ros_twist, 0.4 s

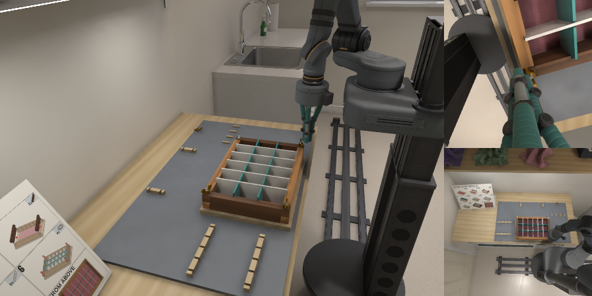R 259 107 120, 0 0 -100, 90 44 0, 2. Base. Camera 205 1134 671, 29 -81 -50, -95 -31 -3

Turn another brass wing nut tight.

twist: {linear: {x: 0.044, y: -0.041, z: 0.010}, angular: {x: 0.00, y: 0.00, z: 0.66}}
gripper: {position: 0.037}
cmd_vel: {linear: {x: 0.000, y: 0.000}, angular: {z: 0.000}}
